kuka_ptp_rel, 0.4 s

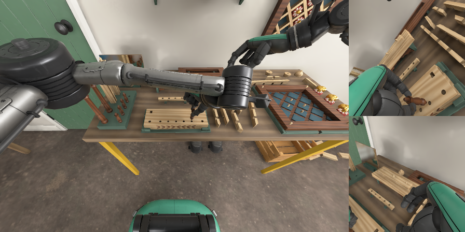R joints 76 65 -45 98 -75 68 -161, 555 -210 211, -20 54 -82, 94 35 0, 28, tips 15 25 124, 24 68 126, 6 68 125, -10 41 66, -22 39 60. L joints 105 6 -93 104 53 -105 90, 464 -70 103, 5 26 -96, -100 0 -5, 3, tips 15 -33 125, 16 -59 126, 7 -44 64, -10 -43 57, -21 -41 52. Torso joints 167. Base. Head 0 38. Camera 182 0 422, 63 0 -78, 0 -100 0

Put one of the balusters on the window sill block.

R: PTP_REL {A1 0.02, A2 -0.05, A3 -0.02, A4 -0.05, A5 -0.03, A6 0.01, A7 0.01}
R: GRIP(28.0)
L: PTP_REL {A1 -0.40, A2 0.28, A3 0.17, A4 -0.07, A5 0.05, A6 0.44, A7 -0.07}
L: GRIP(0.0)
L: SET_little({little_x 0.0, little_y 0.5, little_z 1.2})
